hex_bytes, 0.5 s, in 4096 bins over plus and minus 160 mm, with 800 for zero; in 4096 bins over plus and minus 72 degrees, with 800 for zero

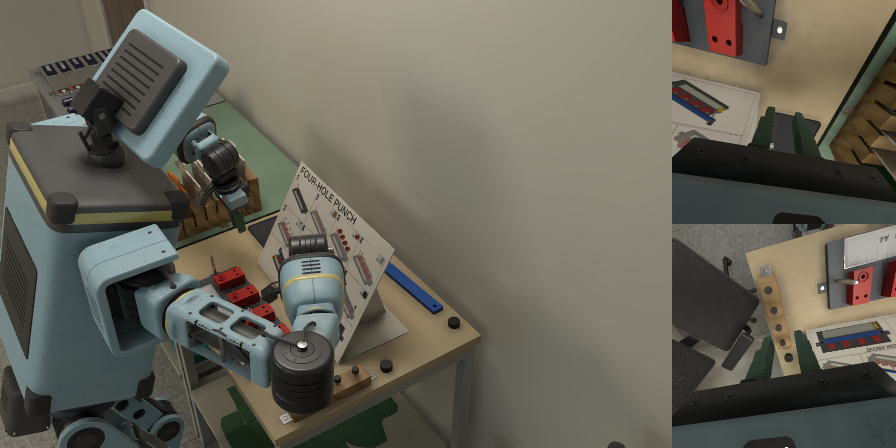R -87 1097 1101, 0 100 0, -52 0 85, 30. L -300 1170 1575, 9 99 6, -52 0 85, 26. Base. Camera 1280, -2 60 80, 100 4 0

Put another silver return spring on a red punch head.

800800800800800800BAD2D799E88280C7B5802C43800800800
